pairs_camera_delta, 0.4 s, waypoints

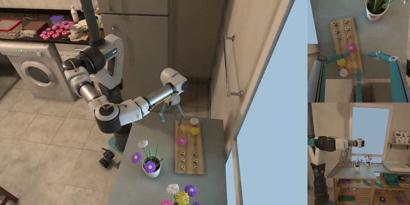R 114 104 1194, 12 77 63, -69 -39 60, 66, tips 0 -40 200, 34 19 199, -34 20 200. Base. Camera 1127, -5 -68 -73

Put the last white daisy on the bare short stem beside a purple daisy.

position x=+131 y=-21 z=+109 rotation rx=+7.2 ry=+1.3 rz=+6.2 grip=+1 thumb thumb_x=+0 thumb_y=+0 thumb_z=+0 index index_x=+0 index_y=+0 index_z=+0 middle middle_x=+0 middle_y=+0 middle_z=+0 | base forward=+0 left=+0 turn_left=+0.0
